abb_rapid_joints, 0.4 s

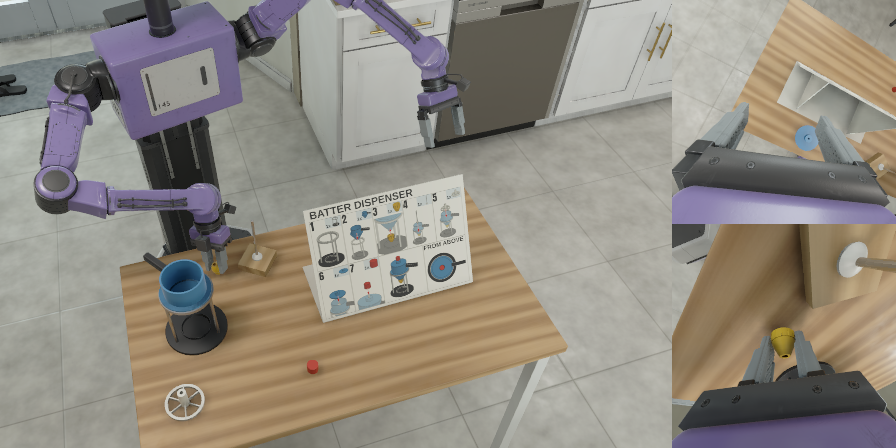R joints 73 36 79 108 28 91 -74, 463 -104 798, 24 -8 -97, 77 62 14, 31. L joints 148 22 -25 81 35 -45 147, 597 518 1071, 49 -3 -87, 5 -100 6, 94. Torso joints 765. Base. Camera 1548 -392 2132, -58 35 -74, 52 85 0
T_ROB_R: MoveAbsJ [72.9,35.6,78.5,107.5,27.6,90.6,-74.3], vmax, fine, tool0;
T_ROB_R: g_MoveTo 30.7;
T_ROB_L: MoveAbsJ [148.0,21.7,-25.4,81.4,34.6,-45.2,146.9], vmax, fine, tool0;
T_ROB_L: g_MoveTo 94.0;
Set_torso [764.6];
Set_base [0.0,0.0,0.0];

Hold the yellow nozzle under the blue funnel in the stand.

T_ROB_R: MoveAbsJ [61.8,44.4,90.7,109.5,39.6,76.9,-69.1], vmax, fine, tool0;
T_ROB_R: g_MoveTo 20.9;
